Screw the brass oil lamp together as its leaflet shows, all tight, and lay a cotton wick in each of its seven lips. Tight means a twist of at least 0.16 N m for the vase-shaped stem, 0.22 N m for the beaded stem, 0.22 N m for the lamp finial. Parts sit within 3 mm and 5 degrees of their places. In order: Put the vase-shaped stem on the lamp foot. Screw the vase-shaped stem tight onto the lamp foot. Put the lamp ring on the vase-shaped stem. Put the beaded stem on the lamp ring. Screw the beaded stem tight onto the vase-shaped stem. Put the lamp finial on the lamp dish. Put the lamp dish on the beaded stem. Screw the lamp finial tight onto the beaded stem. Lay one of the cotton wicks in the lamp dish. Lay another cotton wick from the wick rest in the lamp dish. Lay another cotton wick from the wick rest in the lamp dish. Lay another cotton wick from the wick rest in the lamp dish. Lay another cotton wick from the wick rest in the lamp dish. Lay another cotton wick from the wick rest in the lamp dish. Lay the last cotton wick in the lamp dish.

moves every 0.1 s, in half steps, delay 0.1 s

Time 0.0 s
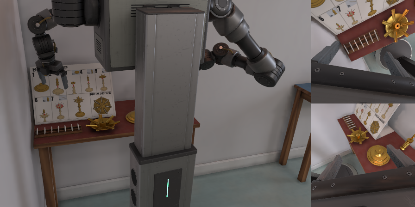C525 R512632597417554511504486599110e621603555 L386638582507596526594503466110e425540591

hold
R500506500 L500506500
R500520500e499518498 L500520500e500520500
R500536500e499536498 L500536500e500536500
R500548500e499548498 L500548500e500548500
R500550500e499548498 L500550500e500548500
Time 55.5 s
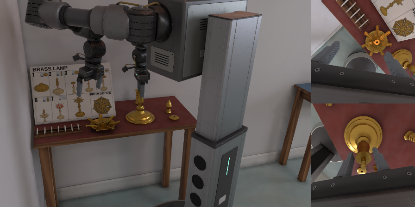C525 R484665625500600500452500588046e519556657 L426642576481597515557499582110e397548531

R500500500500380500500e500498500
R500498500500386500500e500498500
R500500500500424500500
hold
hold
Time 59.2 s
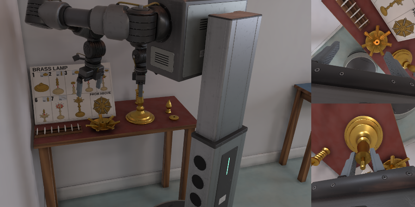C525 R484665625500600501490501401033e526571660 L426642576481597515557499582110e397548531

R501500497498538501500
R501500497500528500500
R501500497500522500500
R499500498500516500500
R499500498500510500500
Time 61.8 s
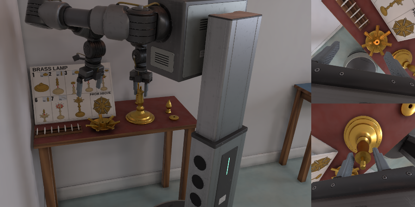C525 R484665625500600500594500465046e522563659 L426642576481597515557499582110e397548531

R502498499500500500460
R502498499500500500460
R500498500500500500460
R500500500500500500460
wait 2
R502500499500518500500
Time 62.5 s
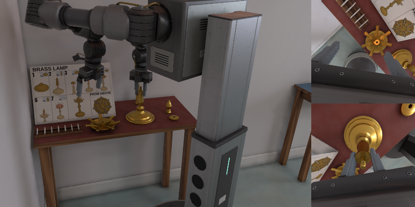C525 R484665625500600500594500465033e522563659 L426642576481597515557499582110e397548531

R502500499500552500500e505508502
R502500499500582500500
R503500501500594500500
R503500501500596500500
R503500501500596500500e510520503
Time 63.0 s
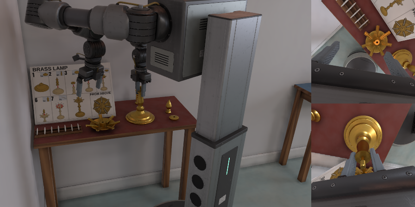C525 R484665625500600500557500418033e524567660 L426642576481597515557499582110e397548531

R502502499500594500500
R502502499500592500500
R501502497500582500500
R501502497500570500500
R499502498500554500500e502508499
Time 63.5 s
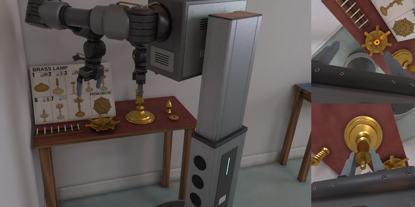C525 R484665625500600500490500400033e526571661 L426642576481597515557499582110e397548531

R502502499500540500500
R499500498500528500500
R499500498500520500500
R499500498500514500500
R499500498500510500500
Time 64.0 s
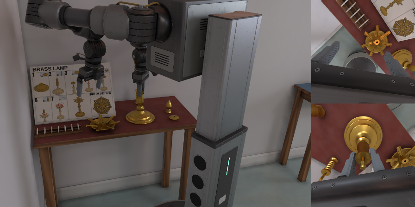C525 R484665625500600500468500405033e526572660 L426642576481597515557499582110e397548531

hold
R501500497500504500500
hold
hold
R501500497500500500513
hold
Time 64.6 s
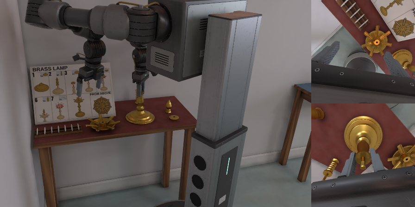C525 R484665625500600500465500406033e527572660 L426642576481597515557499582110e397548531

hold
R500500500
R501500502500494500500
R501500502500456500500
R500500500500416500500
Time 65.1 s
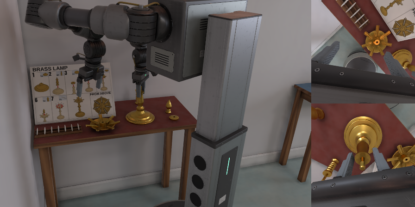C525 R484665625500600500468500405046e526572660 L426642576481597515557499582110e397548531

R499500498500392500500e489476498
R500500500500386500500
R500498500500386500500
R500498500500386500500e489470498
R501498502500386500500
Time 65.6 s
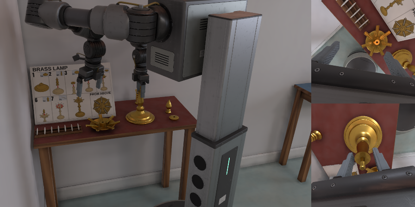C525 R484665625500600500556500417046e524566660 L426642576481597515557499582110e397548531

R500500500500392500500
R500500500500428500500
R500500500500470500500
hold
hold
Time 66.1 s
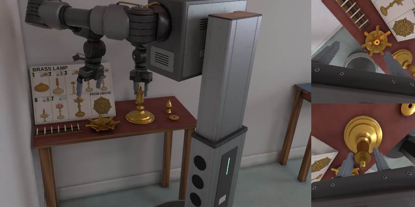C525 R484665625500600500594500465046e522563659 L426642576481597515557499582110e397548531

R500500500500502500460
R500500500500500500460
R500500500500500500460
R500500500500500500463
hold
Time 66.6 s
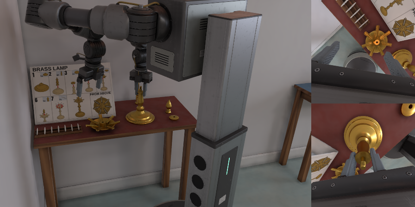C525 R484665625500600500594500465033e522563659 L426642576481597515557499582110e397548531

hold
R502500499500506500500
R502500499500536500500e500502500
R502500499500570500500
R502500499500590500500
R503500501500594500500
R502500499500594500500
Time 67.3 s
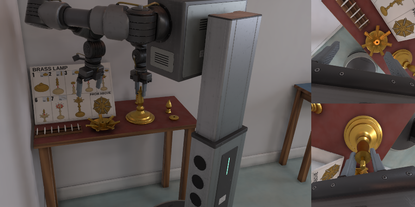C525 R484665625500600500575500433033e523565660 L426642576481597515557499582110e397548531

R502500499500594500500
R502500499500594500500e506518500
R502500499500588500500
R502500499500576500500
R501500497498560501500
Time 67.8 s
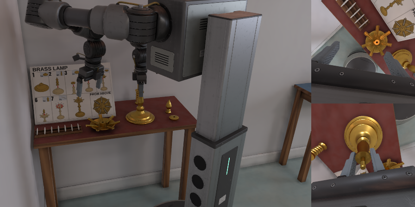C525 R484665625500600501506501400033e525570660 L426642576481597515557499582110e397548531

R499500498498544501500
R499500498500534500500
R499500498500524500500
R499500498500518500500
R499500498500512500500
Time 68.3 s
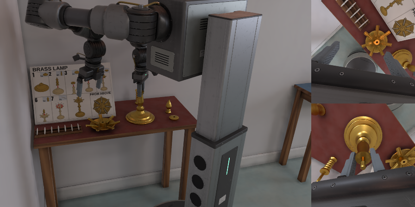C525 R484665625500600500471500404033e527572660 L426642576481597515557499582110e397548531

R501500497500508500500
hold
hold
R501500497500500500512
hold
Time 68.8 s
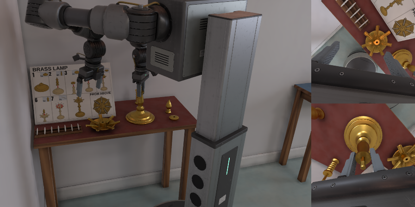C525 R484665625500600500465500406033e527573660 L426642576481597515557499582110e397548531

hold
R500500500
R499500503500494500500
R499500503500456500500e494486500
R500500500500416500500
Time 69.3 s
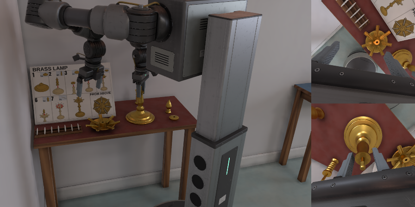C525 R484665625500600500474500403045e527572660 L426642576481597515557499582110e397548531

R502500499500390500500
R502500499500386500500e489474498
R500498500500386500500
R500500500500386500500
R500500500500386500500e485470495
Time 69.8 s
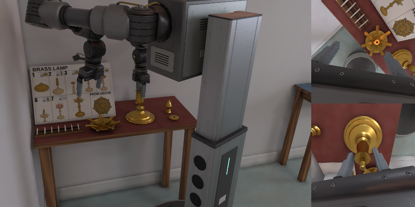C525 R484665625500600500556500417045e524567660 L426642576481597515557499582110e397548531

R500500500500392500500
R500498500500428500500
hold
hold
R500500500500500500500
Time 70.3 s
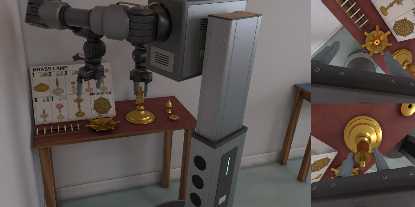C525 R484665625500600500594500465045e522562659 L426642576481597515557499582110e397548531

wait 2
R500500500500500500460
R500500500500500500460
R500500500500500500460
R500500500500500500463
hold
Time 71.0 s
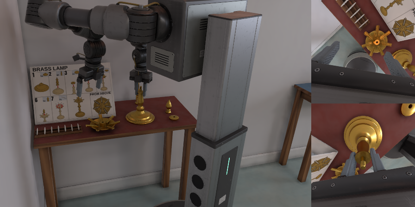C525 R484665625500600500594500465033e522562659 L426642576481597515557499582110e397548531

hold
R502500499500520500500
R502500499500554500500
R503500501500580500500
R503500501500592500500
R503500501500596500500e510520503
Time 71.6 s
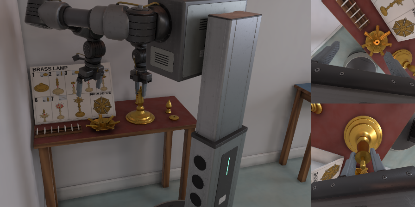C525 R484665625500600500575500434033e523564660 L426642576481597515557499582110e397548531

R502500499500596500500
R502500499500594500500
R502500499500592500500
R502500499500582500500
R502500499500570500500e504512501
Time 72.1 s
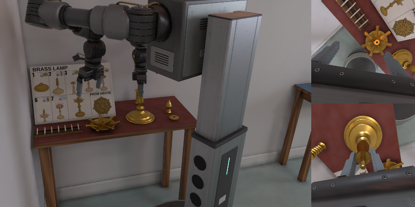C525 R484665625500600500500500400033e526571660 L426642576481597515557499582110e397548531

R499500498500552500500
R499500498500540500500
R499500498500528500500
R499500498500520500500
R501500497500514500500
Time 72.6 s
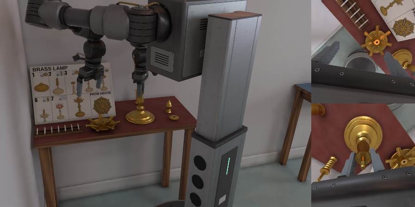C525 R484665625500600500469500405034e526572660 L426642576481597515557499582110e397548531

R501500497500510500500
hold
R501500497500504500500
hold
hold
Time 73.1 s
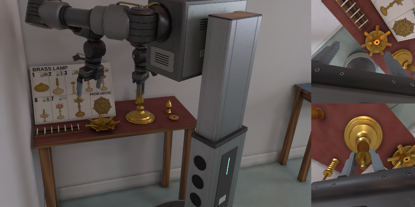C525 R484665625500600500464500407033e527573660 L426642576481597515557499582110e397548531

R499500498500500500513
hold
hold
hold
R501500502500492500500
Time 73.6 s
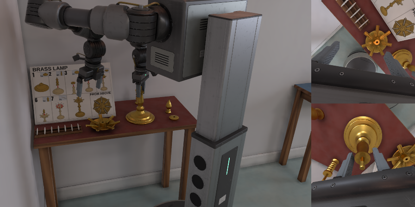C525 R484665625500600500464500407046e527573660 L426642576481597515557499582110e397548531

R501500502500456500500
R500500500500416500500e491480499
R502500499500390500500
R500500500500386500500
R500500500500386500500e489472498
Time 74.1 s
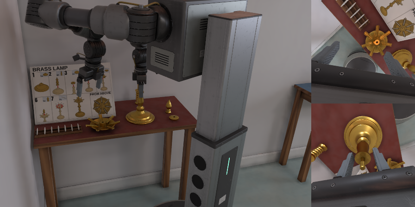C525 R484665625500600500521500402046e525570660 L426642576481597515557499582110e397548531

R500500500500386500500
R500498500500386500500
R502498499500392500500
R500498500500428500500
hold
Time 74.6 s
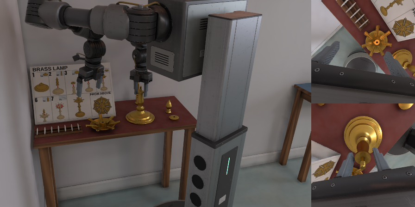C525 R484665625500600500593500463046e523563660 L426642576481597515557499582110e397548531

hold
hold
R500500500500500500460
R500500500500500500460
R500500500500500500460
R502500499500500500467
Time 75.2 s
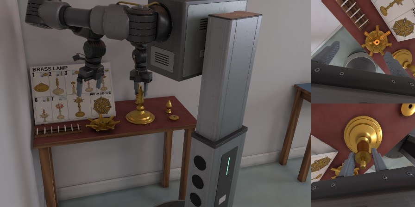C525 R484665625500600500594500465033e522563659 L426642576481597515557499582110e397548531

hold
hold
R502500499500520500500e497498499
R502500499500554500500
R502500499500580500500
R502500499500592500500
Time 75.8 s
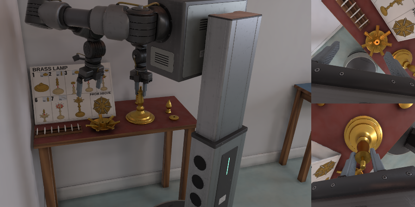C525 R484665625500600500584500446033e522563660 L426642576481597515557499582110e397548531

R502500499500596500500
R502500499500596500500e510518503
R502500499500594500500
R502500499500592500500
R502502499498584501500
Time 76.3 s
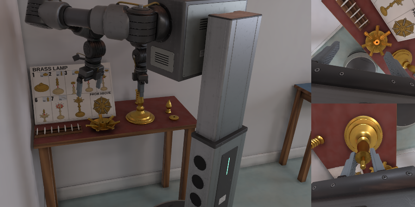C525 R484665625500600501514501401034e525569660 L426642576481597515557499582110e397548531

R502502499498570501500
R501502497500552500500
R499502498500540500500
R499502498500528500500
R499500498500520500500
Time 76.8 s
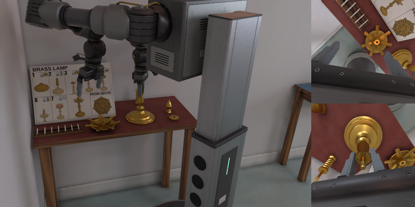C525 R484665625500600500473500404034e527572660 L426642576481597515557499582110e397548531

R499500498500514500500
R499500498500510500500
hold
hold
R499500498500502500512
hold
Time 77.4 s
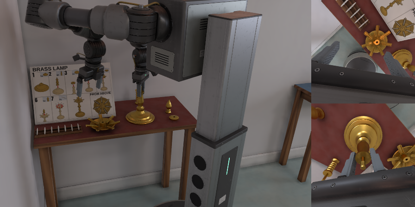C525 R484665625500600500465500406033e527573660 L426642576481597515557499582110e397548531

hold
hold
R500500500500492500500e498492501
R501500502500456500500e494484500
R501500502500416500500
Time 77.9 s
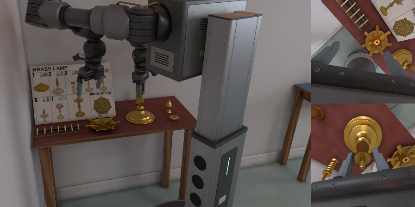C525 R484665625500600500474500403045e526572660 L426642576481597515557499582110e397548531

R502500499500392500500
R502500499500386500500
R500498500500384500500e486470497
R500500500500384500500
R500498500500386500500
